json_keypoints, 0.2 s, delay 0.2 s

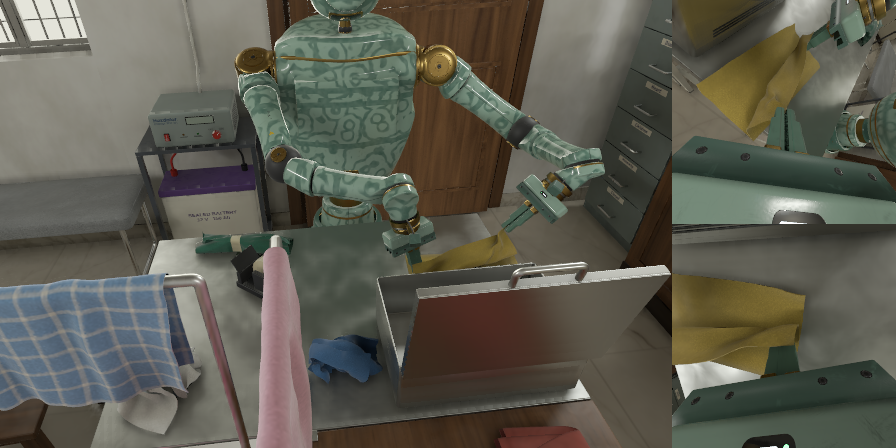R 505 149 18, 14 24 -96, 34 -92 -18, 0. L 453 371 100, 9 -69 -71, -80 -48 37, 2. Base. Camera 1332 -43 769, -81 0 -59, 2 100 -3
{"right": {"points": [487.7, 119.4, 132.7, 501.6, 157.8, 19.4, 508.5, 139.4, 15.7]}, "left": {"points": [442.7, 454.3, 185.2, 444.5, 365.6, 103.7, 462.2, 376.3, 95.5]}, "base": [0.0, 0.0, 0.000]}

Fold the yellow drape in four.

{"right": {"points": [488.0, 119.1, 131.1, 501.2, 159.2, 18.1, 509.3, 137.3, 13.8]}, "left": {"points": [439.2, 452.9, 183.5, 438.4, 364.6, 101.4, 457.2, 375.0, 93.2]}, "base": [0.0, -0.1, 0.000]}
